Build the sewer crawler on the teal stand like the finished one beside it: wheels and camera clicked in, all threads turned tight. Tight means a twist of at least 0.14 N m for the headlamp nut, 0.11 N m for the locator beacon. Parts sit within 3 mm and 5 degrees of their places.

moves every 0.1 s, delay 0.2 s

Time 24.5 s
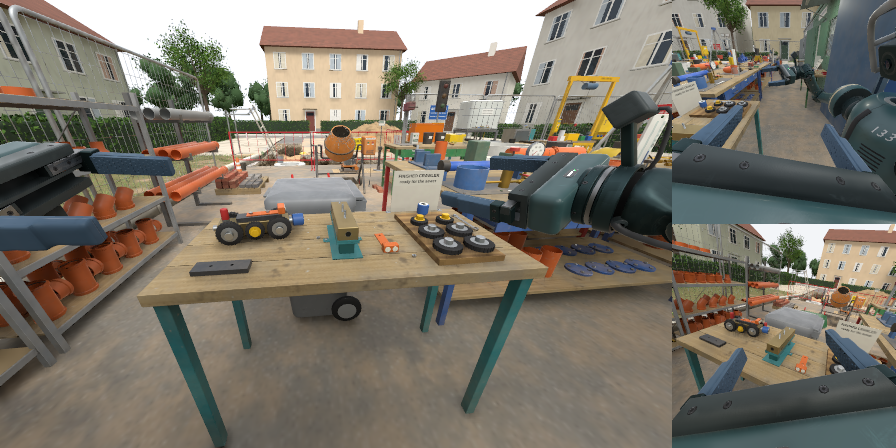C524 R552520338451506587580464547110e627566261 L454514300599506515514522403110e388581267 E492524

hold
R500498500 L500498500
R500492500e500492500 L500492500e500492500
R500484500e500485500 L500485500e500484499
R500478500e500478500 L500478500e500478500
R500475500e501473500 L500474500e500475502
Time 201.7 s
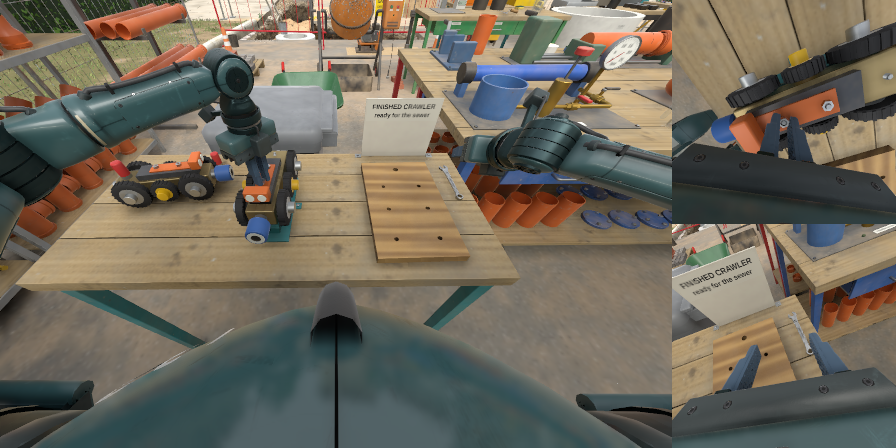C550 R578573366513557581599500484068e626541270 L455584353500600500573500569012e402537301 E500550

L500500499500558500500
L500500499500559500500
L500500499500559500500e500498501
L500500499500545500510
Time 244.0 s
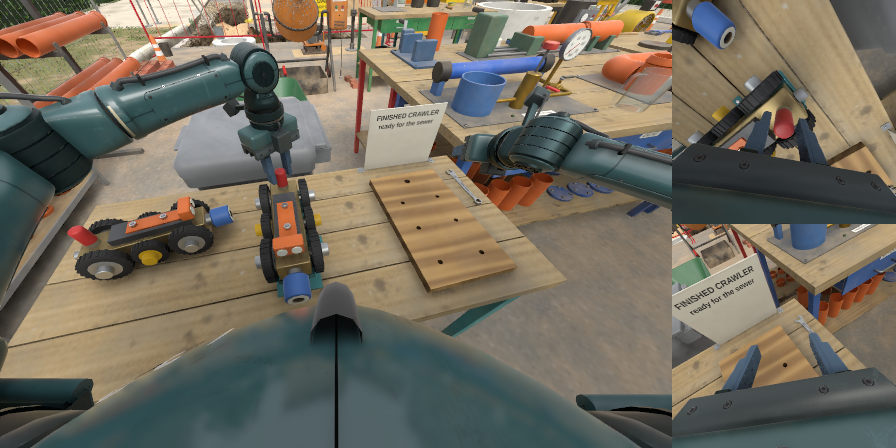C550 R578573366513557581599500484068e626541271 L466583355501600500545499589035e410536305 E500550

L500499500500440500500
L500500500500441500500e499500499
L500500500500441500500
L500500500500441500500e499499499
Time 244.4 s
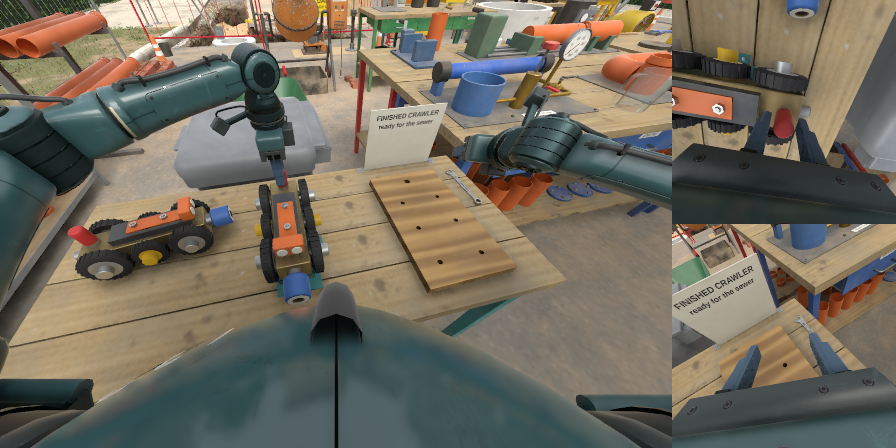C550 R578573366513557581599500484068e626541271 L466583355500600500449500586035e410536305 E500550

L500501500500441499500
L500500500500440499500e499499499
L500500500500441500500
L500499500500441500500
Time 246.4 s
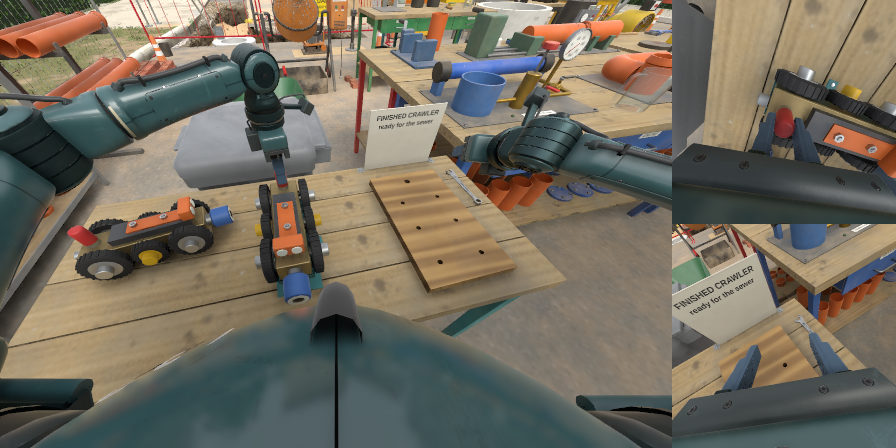C550 R578573366513557581599500484068e626541271 L466583355501600500530500405024e410536305 E500550

L500500500500559500500
L500500500500559500500
L500500500500559500500
L499500500500559500500e501498500
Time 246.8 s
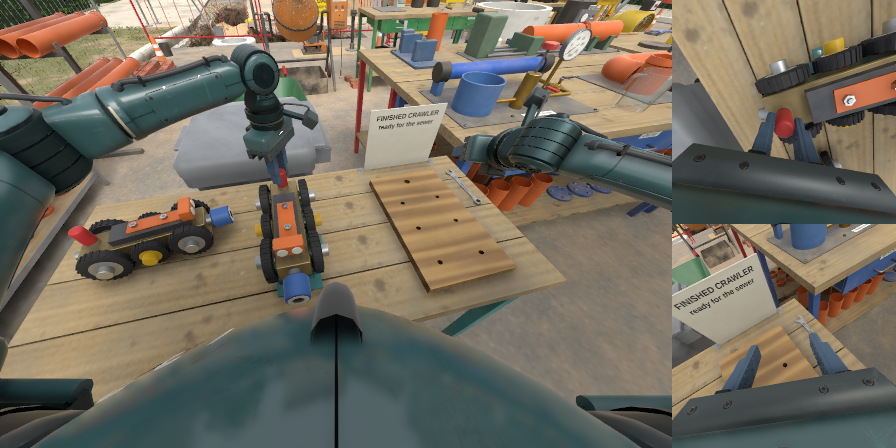C550 R578573366513557581599500484068e626541270 L466583355501600500449501414024e410536305 E500550

L499500500500559500500
L499500500500560500500
L499500500500560500500
L499500500501559500500e501498501
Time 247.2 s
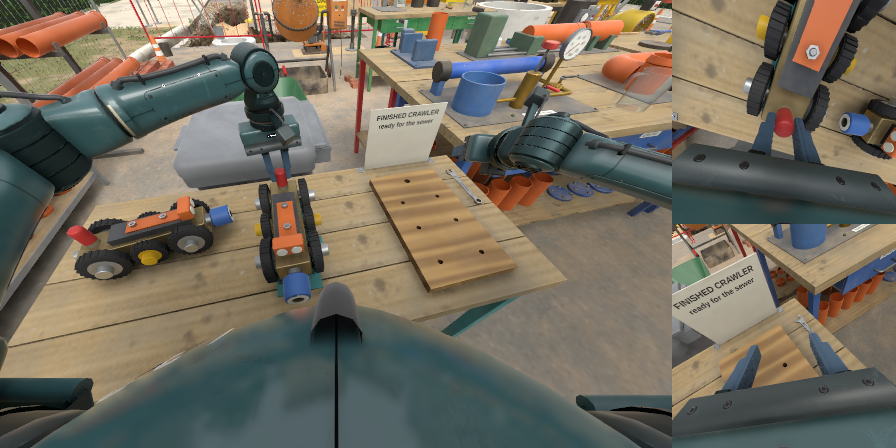C550 R578573366513557581599500484068e626541271 L466583355501600500401501485024e410535305 E500550

L499500500501559500500
L499500500500559500500
L499500500501559500500e498499499
L499500500501559500500
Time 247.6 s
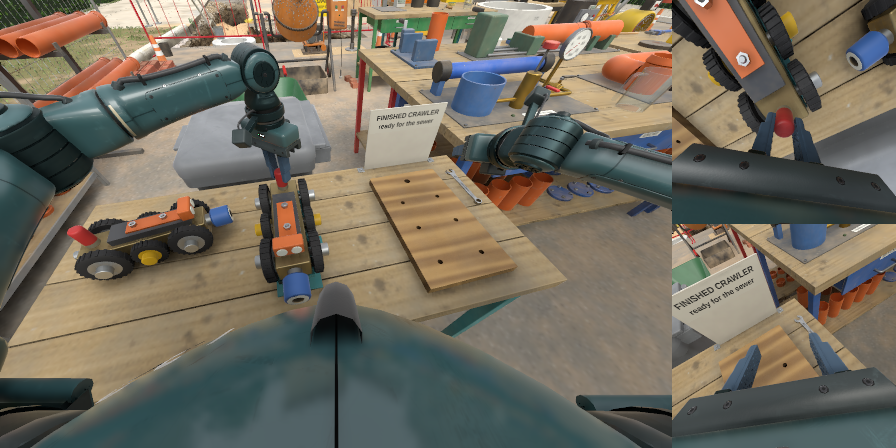C550 R578573366513557581599500484068e626541270 L466583355501600500427501568024e410536305 E500550

L499500500500560500500
L499500500500560500500
L499500500501559500500e499498499
L499500500501559500500
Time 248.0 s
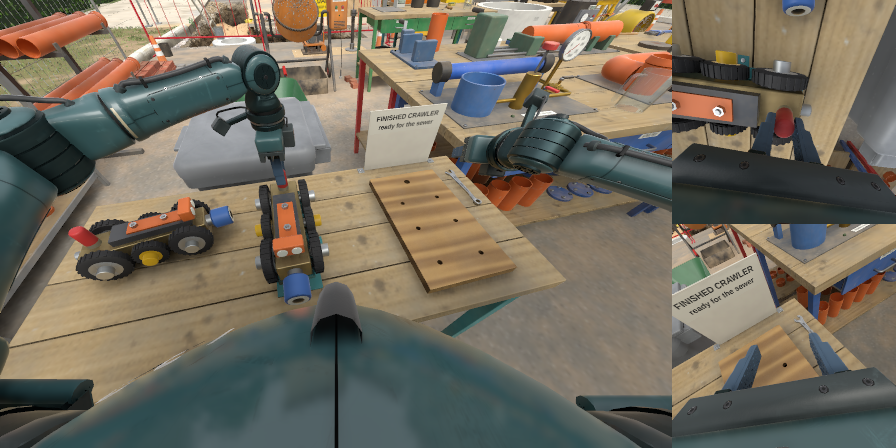C550 R578573366513557581599500484068e626541271 L466583355501600500507500600024e410536305 E500550

L499500501500559500500
L499500501500559500500
Re500501500 L499500501501559500500e499498499
L499500501501559500500
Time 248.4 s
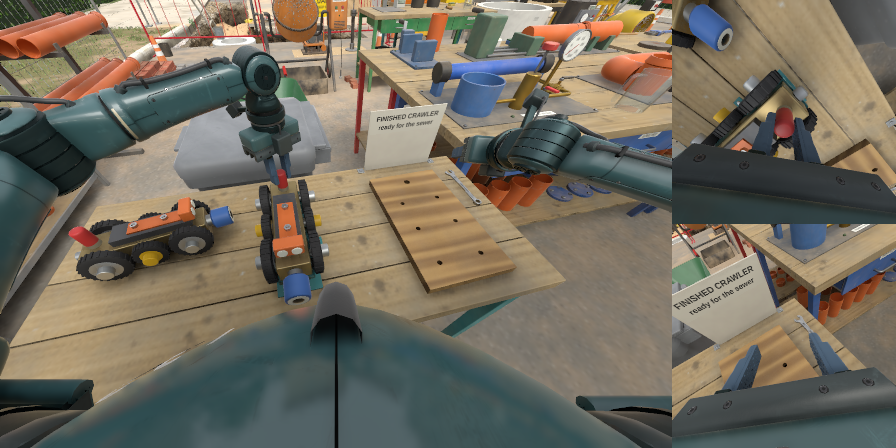C550 R578573366513557581599500484068e626541271 L466584355500600500582500558024e410537305 E500550

L499500501500559500500
L499500501500560500500
L499500501500556500511e499499499
L499500501500534500500
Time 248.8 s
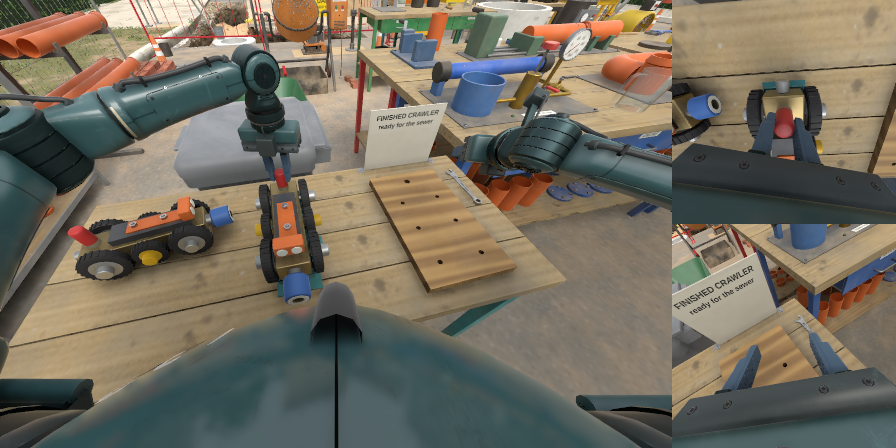C550 R578573366513557581599500484068e626541271 L466583355500600500596500473024e410536305 E500550

L499500501500512500500
hold
hold
hold
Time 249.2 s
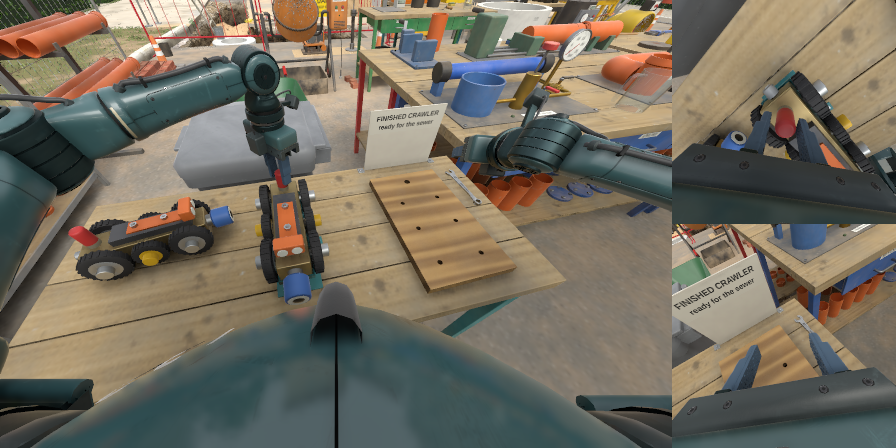C550 R578573366513557581599500484068e626541271 L466583355500600500577500436035e410536305 E500550

L501500499500478500500
L501500500500455500500
Re500500501 L500500500500447500500e499499500
L500500500500446500500
L500499500500446500500
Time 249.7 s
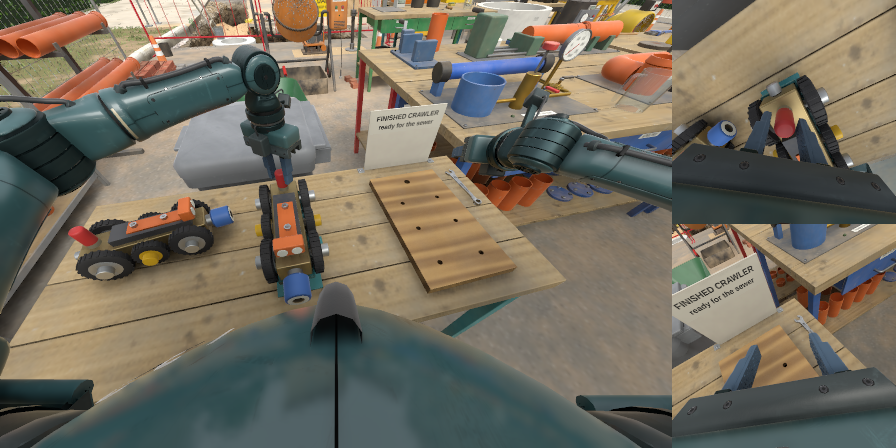C550 R578573366513557581599500484068e626541271 L466583355500600500599500483035e410535305 E500550

L500499500500446500500e500498500
L500501500500446500500
L500501500500446500500
L500500500500446500500
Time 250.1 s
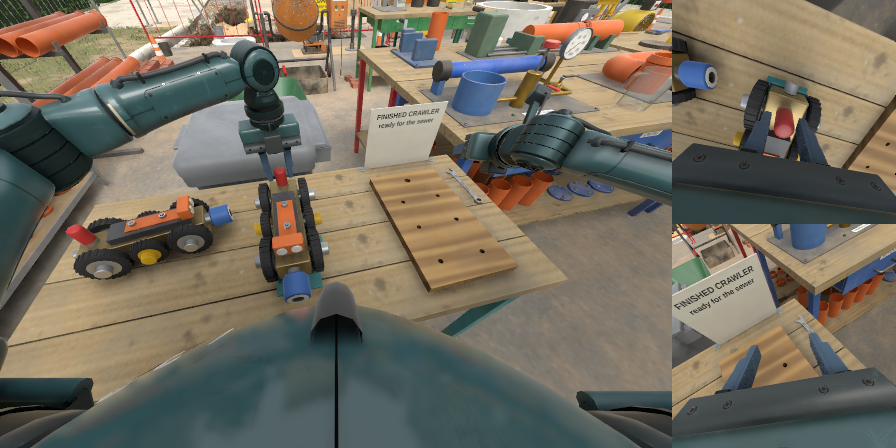C550 R578572366513557581599500484068e626540271 L466583355500600500586500552035e410535305 E500550

L500500500500446500500e499497499
L500500500500446500500
L500500500500446500500
L500500500500446500500
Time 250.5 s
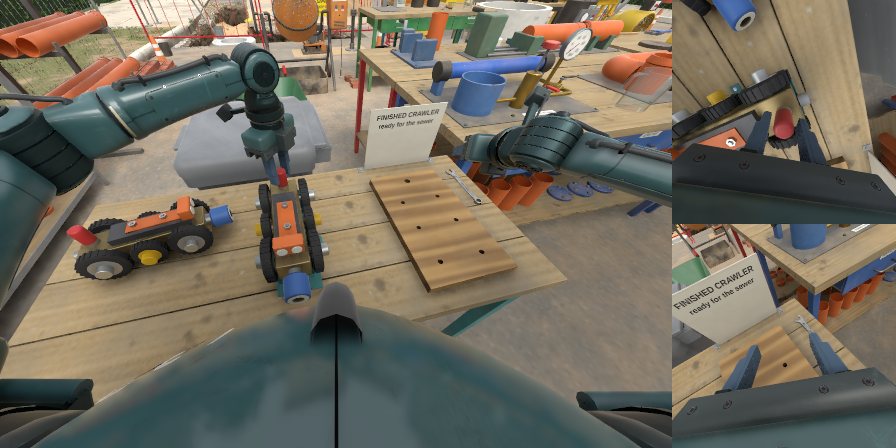C550 R578572366513557581599500484068e626540271 L466583355501600500521500598035e410535305 E500550

L500500500500446500500
L500500500500446500500e500499500
L500500500500450500494
L500500500500469500500
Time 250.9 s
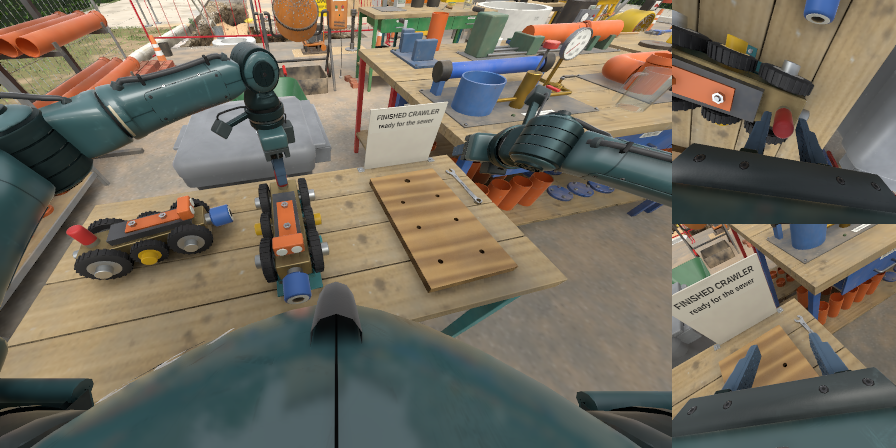C550 R578572366513557581599500484068e626540271 L466583355501600500444500583035e410535305 E500550

L500501500500489500494
L500500500500498500494
L500500500500500500494
hold
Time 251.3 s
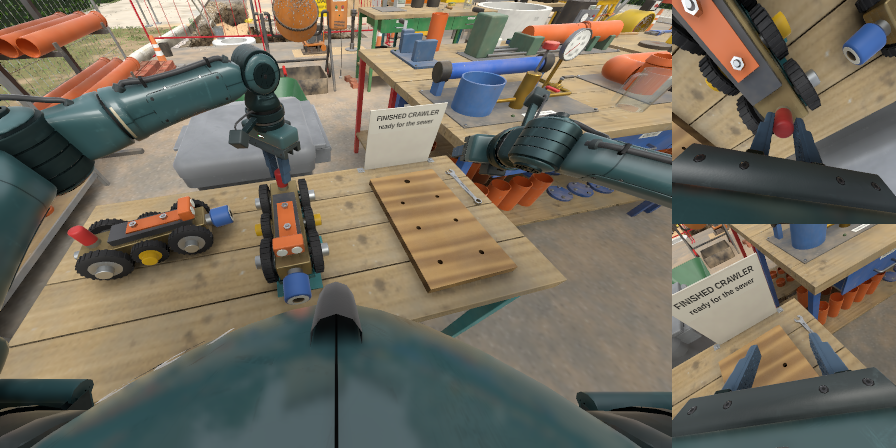C550 R578573366513557581599500484068e626540271 L466583355500600500417500556025e410536305 E500550

L499500500500504500494
L499500500500523500494
L499500500500543500500e499497499
L499500500500552500500
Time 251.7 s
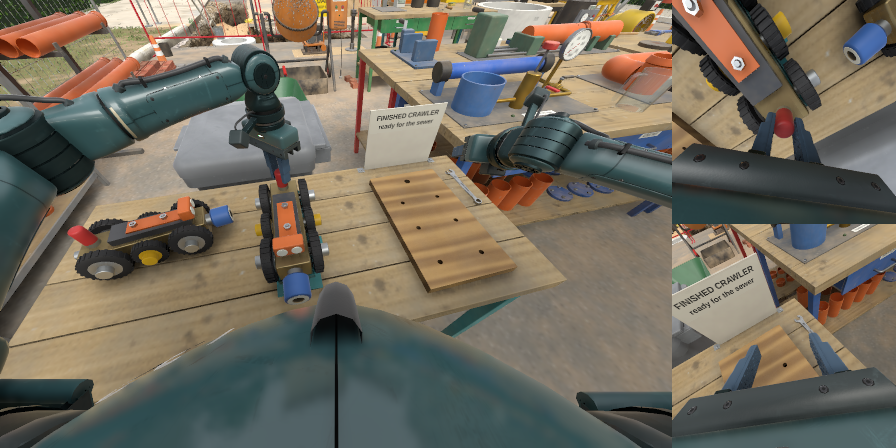C550 R578573366513557581599500484068e626540271 L466583355501600500421500561024e410536305 E500550

L499500500500554500500
L499499500500554500500
L499499500500554500500
L499499500500554500500e499497499
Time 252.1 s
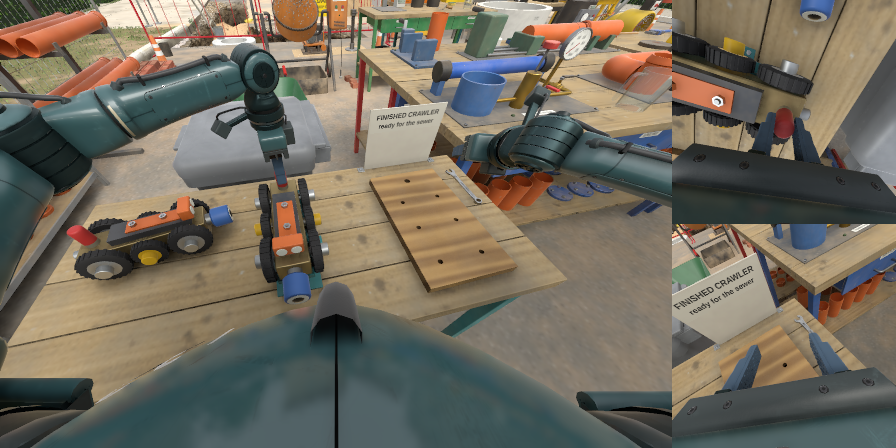C550 R578572366513557581599500484068e626540271 L466583355501600500486500599024e410536305 E500550

L499499500500554500500
L499499500500554500500
L499499500500555500500
L499499500500555500500e500499500
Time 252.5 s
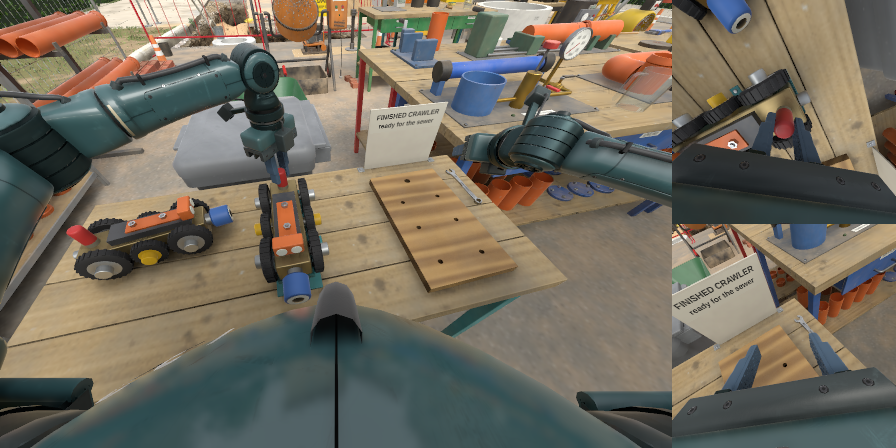C550 R578572366513557581599500484068e626540271 L466583355501600500562500578024e410535305 E500550

L501499499501552500500
L500499498501534500500
hold
hold
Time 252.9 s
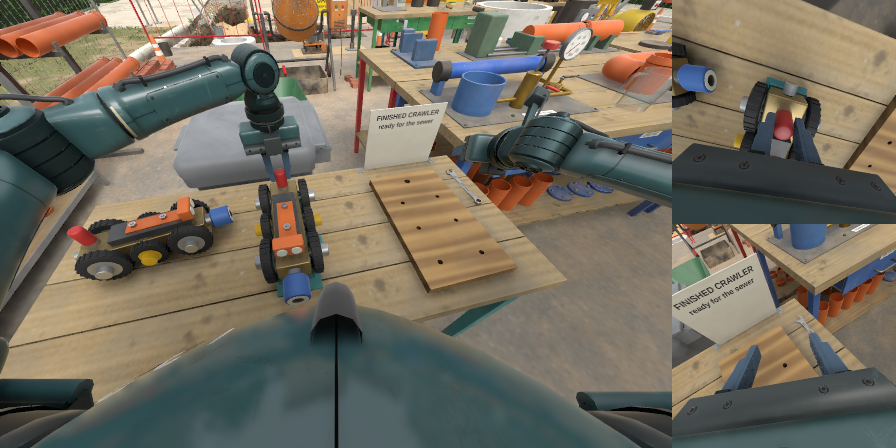C550 R578573366513557581599500484068e626540270 L466583355501600500599499516025e410536305 E500550

hold
L499500499500502500514
hold
hold
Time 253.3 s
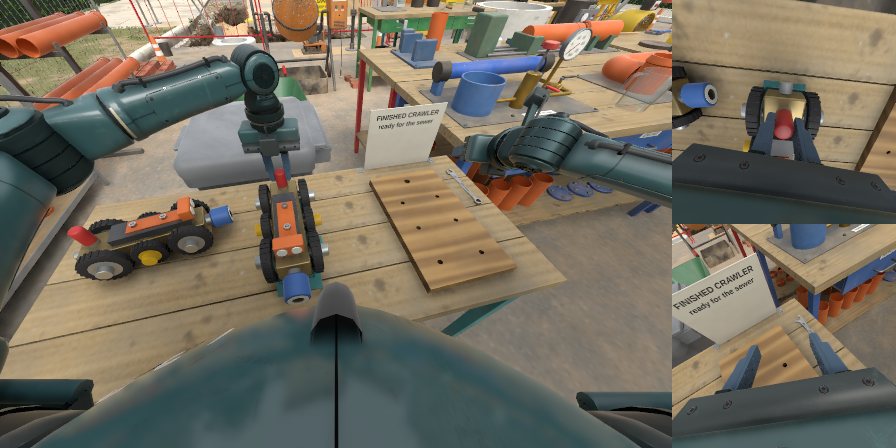C550 R578573366513557581599500484068e626540271 L466583355501600500599499511028e410536305 E500550

hold
L500489500
L498471500
L486467504505498502500
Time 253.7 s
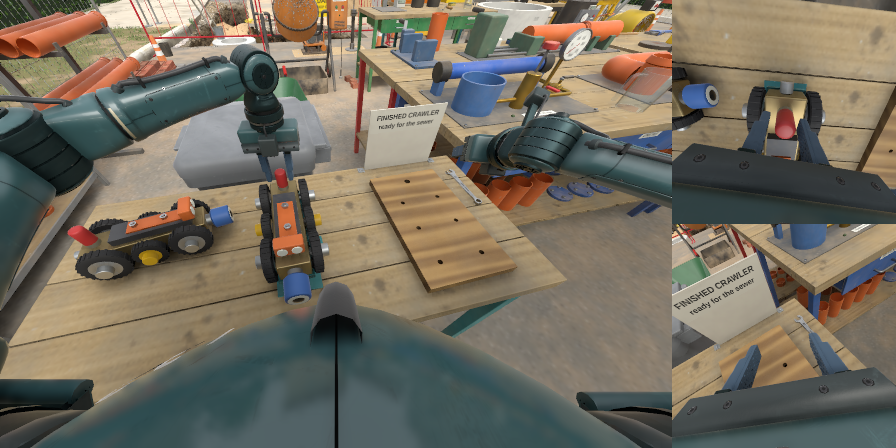C550 R578573366513557581599500484068e626540271 L466582355501600500599499510038e410535305 E500550

L466479509513496503500e473486485
L450493512518496504500
L445500513519496504500
L445502514520495504500
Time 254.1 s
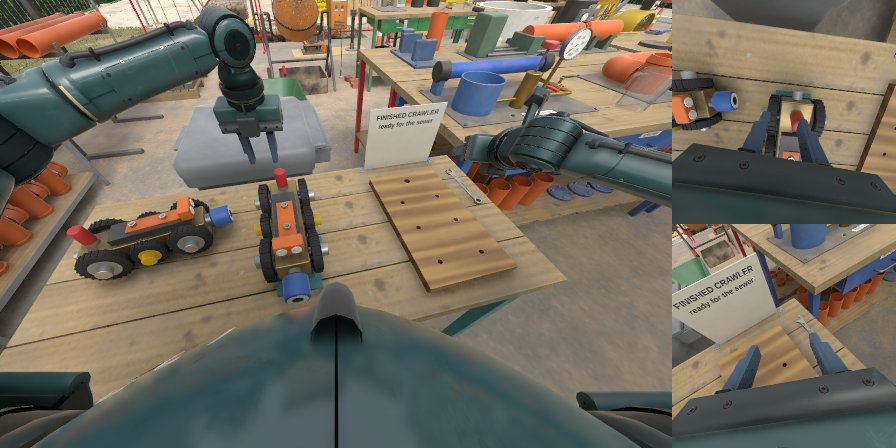C550 R578572366513557581599500484068e626540271 L453572358496599517599501515038e400530299 E500550

L444502514520495505500
L444501514520495505500
L444502513520495504500
L444501513521495504500e473506465
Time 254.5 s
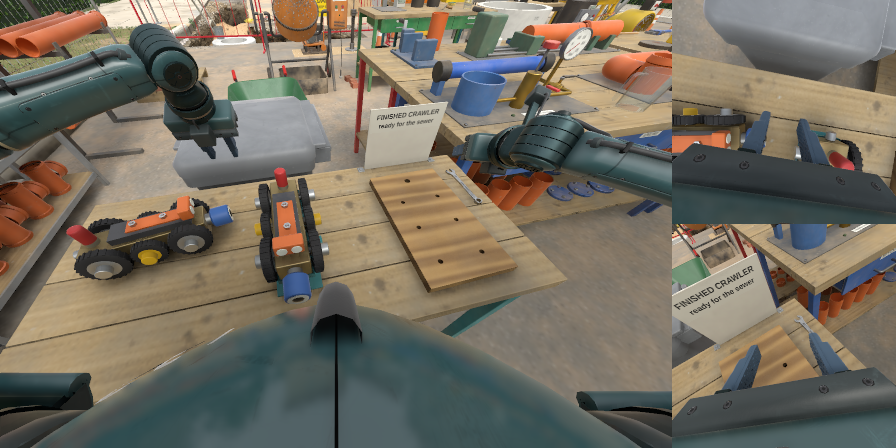C550 R578572366513557581599500484068e626540271 L428572364487588545597503523038e384533285 E500550

L444500513521495505500
L448500512519495505500
L452501510518495504500
L462500508514497503500
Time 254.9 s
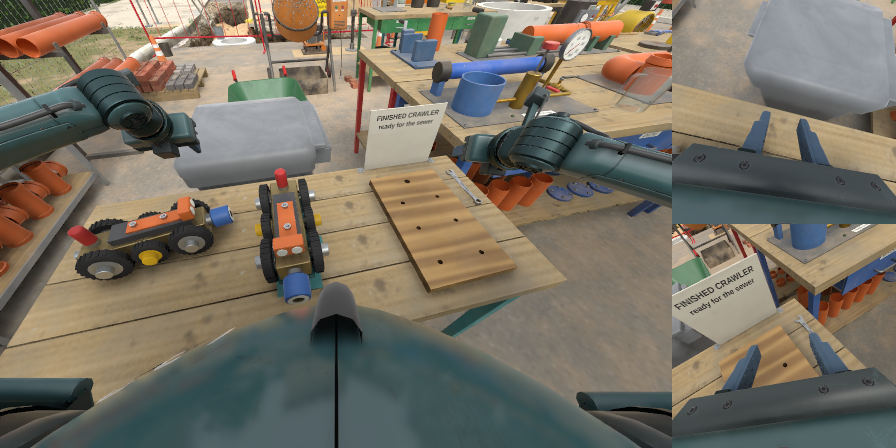C550 R578573366513557581599500484068e626540271 L404573369477570568595501531038e374537271 E500550

L475500505509498502500
L487499503505499501500
L495500501
hold
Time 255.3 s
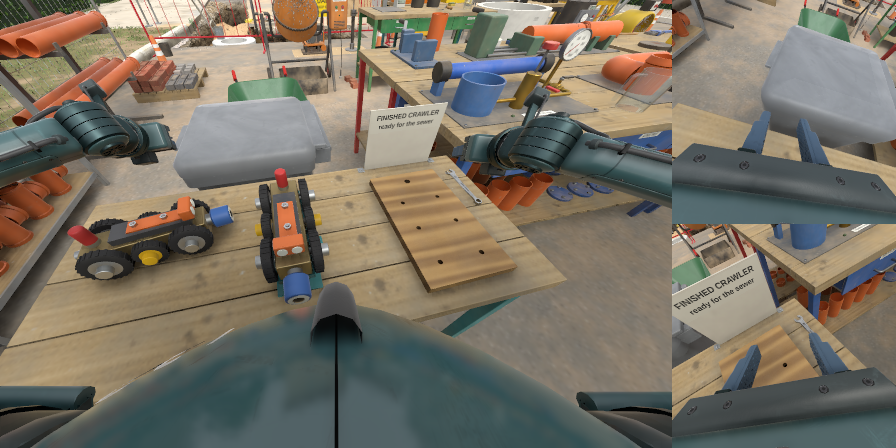C550 R578573366513557581599500484068e626540271 L392573372473558577594499534038e371539264 E500550

L500500500
hold
hold
hold
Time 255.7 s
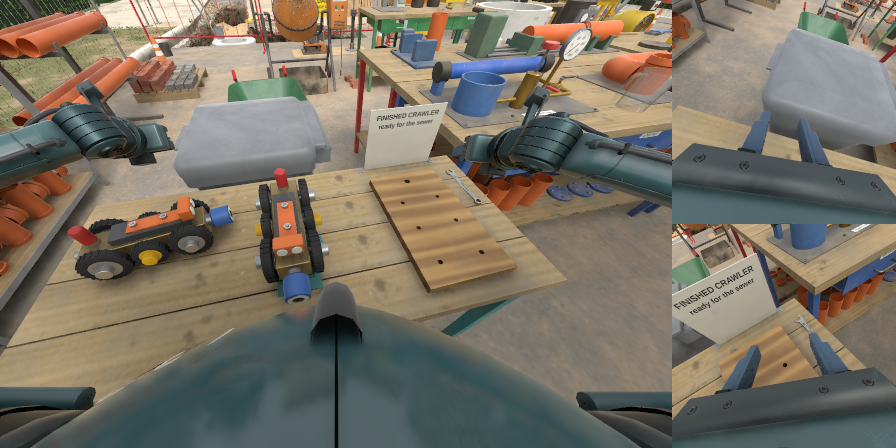C550 R578573366513557581599500484068e626540271 L391573372473558577594499534038e371539264 E500550

hold
hold
hold
hold
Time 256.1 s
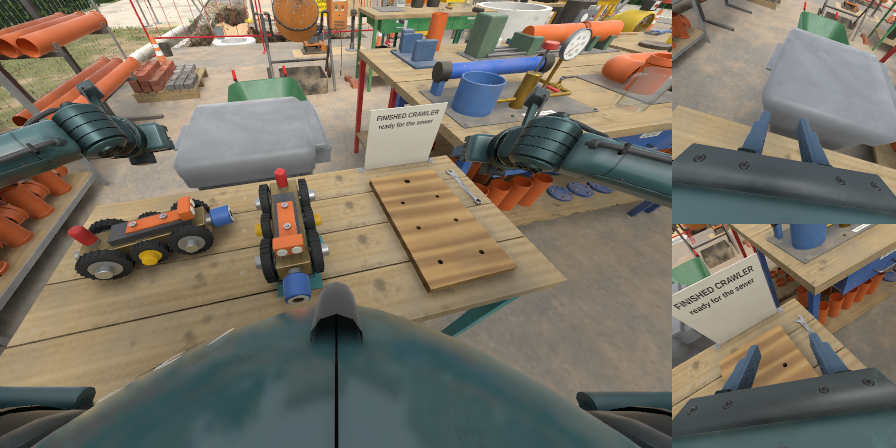C550 R578573366513557581599500484068e626540271 L392573372472558577594499534038e371539264 E500550

done
